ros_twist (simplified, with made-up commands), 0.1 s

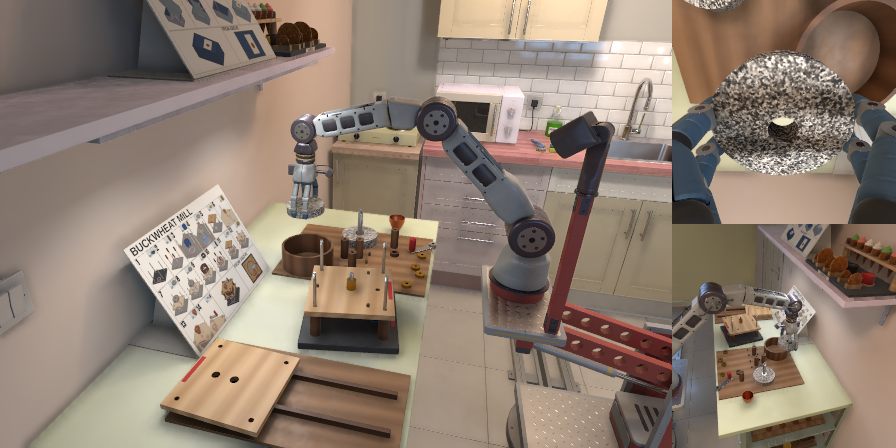R 982 20 162, 3 0 -100, -5 100 0, 104, tips 19 -60 147, 18 60 147, -18 58 147, -18 -62 147. Base. Camera 554 1312 746, 22 -88 -43, -97 -25 1

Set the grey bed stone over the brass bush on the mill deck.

twist: {linear: {x: -0.119, y: 0.177, z: 0.082}, angular: {x: 0.01, y: -0.07, z: 0.36}}
gripper: {position: 0.089}
thumb: {thumb_x: 0.000, thumb_y: 0.000, thumb_z: 0.000}
index: {index_x: 0.000, index_y: 0.000, index_z: 0.000}
middle: {middle_x: 0.000, middle_y: 0.000, middle_z: 0.000}
ring: {ring_x: 0.000, ring_y: 0.000, ring_z: 0.000}
cmd_vel: {linear: {x: 0.000, y: 0.000}, angular: {z: 0.00}}
